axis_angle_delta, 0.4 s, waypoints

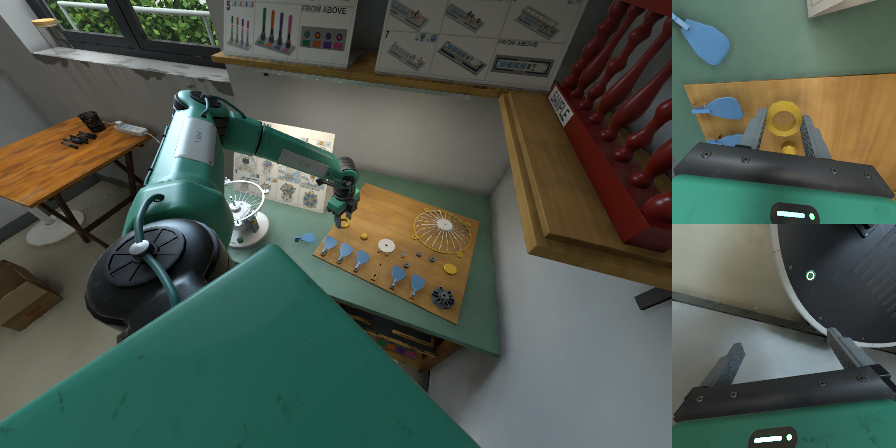R -81 -305 435, 0 1 -100, 64 77 1, 110. L 524 449 839, 0 0 -100, 100 5 0, 45. Base. Head 46 49. Camera 107 58 1472, 46 47 -75, 72 -70 0

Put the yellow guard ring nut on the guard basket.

right position: 0.0 0.0 0.0
left position: -9.0 8.8 9.6; rotation: 0.01 0.00 1.00 27.3; gripper: 3.5
base: 0.0 0.0 0.0
head: -0.1 0.0
